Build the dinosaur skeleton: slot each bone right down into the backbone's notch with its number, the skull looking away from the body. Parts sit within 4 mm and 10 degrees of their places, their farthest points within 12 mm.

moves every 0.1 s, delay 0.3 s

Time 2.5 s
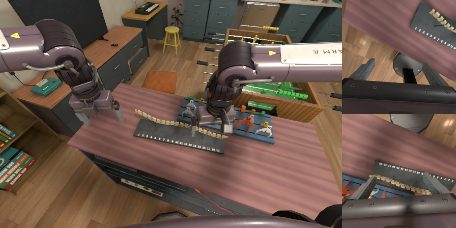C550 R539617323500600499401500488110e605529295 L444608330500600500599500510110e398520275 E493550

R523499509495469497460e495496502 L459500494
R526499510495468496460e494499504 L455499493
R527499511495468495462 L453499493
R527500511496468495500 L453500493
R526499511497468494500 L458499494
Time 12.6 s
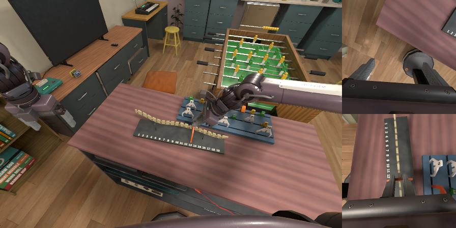C550 R531637349448585512523500597017e616549290 L402608326500600500599500510110e382526255 E493550

R502504498500500500500
hold
hold
hold
R501502498499500499511
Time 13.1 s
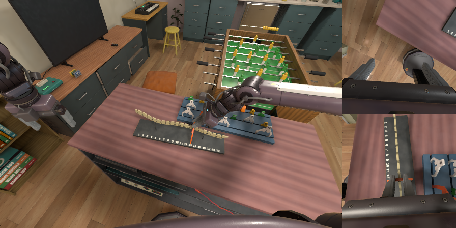C550 R531640350447584513523500597017e616550290 L402608326500600500599500510110e383526255 E493550

R501501498500500499515
hold
hold
hold
R500497500
R500492499
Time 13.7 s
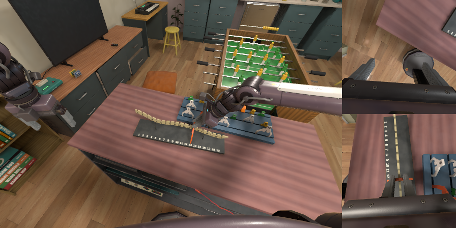C550 R532640349448584513523500597025e616550290 L402608326500600500599500510110e383526255 E493550

R500486499
R501479500499503500500
R502475501499507500500
R504480503500512500500
R506488504500516500500
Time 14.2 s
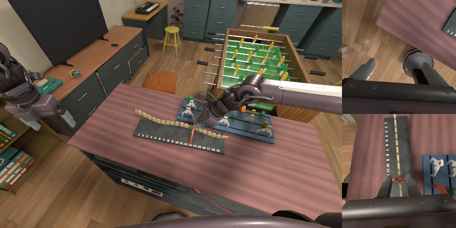C550 R531637349448584513523500597032e617550289 L402608326500600500599500510110e382526255 E493550

R507495505500517500500
R508498507500518500500
R508500507500518500500
R508500506501518500500e499497500
R508500506500518500500e498497502
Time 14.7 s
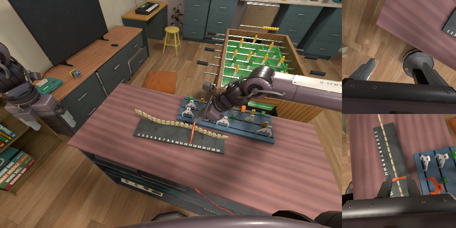C550 R534629352452585524545500589032e620548285 L402608326500600500599500510110e382526255 E493550

R508498507500518500500
R508499506500518500500
R508500506500518499500
R508500506500518499500
R508499506500517500500
